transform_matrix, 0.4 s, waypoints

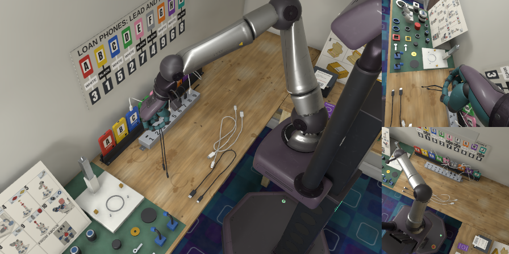R 400 352 307, -13 -22 -97, 50 82 -26, 0, tips 18 39 107, 20 50 108, 7 45 62, -10 43 56, -22 42 51. Base. Camera -175 811 1168, 45 -47 -76, -72 -69 0
matrix: -0.853 0.505 -0.131 0.400 0.522 0.824 -0.223 0.352 -0.005 -0.258 -0.966 0.307; gripper: 0.000; thumb: 0.018 0.039 0.107; index: 0.020 0.050 0.108; middle: 0.007 0.045 0.062; ring: -0.010 0.043 0.056; little: -0.022 0.042 0.051
base: 0.000 0.000 0.000

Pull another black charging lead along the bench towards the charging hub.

matrix: -0.853 0.505 -0.131 0.421 0.521 0.824 -0.223 0.350 -0.005 -0.259 -0.966 0.307; gripper: 0.001; thumb: 0.019 0.052 0.099; index: 0.022 0.039 0.100; middle: 0.007 0.045 0.063; ring: -0.011 0.042 0.056; little: -0.021 0.041 0.052
